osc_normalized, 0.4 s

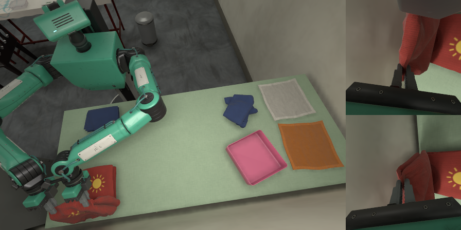R 798 -69 240, 66 8 -75, -74 -9 -66, 6. L 776 65 241, 67 7 -74, -74 -9 -67, 7. Base. Camera 721 471 947, -41 -4 -91, 4 100 -6

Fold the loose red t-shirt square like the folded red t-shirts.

[-0.149, -0.018, -0.130, -0.008, 0.012, -0.001, 0.91, -0.148, -0.017, -0.123, 0.001, 0.009, 0.000, 0.91, 0.000, 0.000, 0.000]
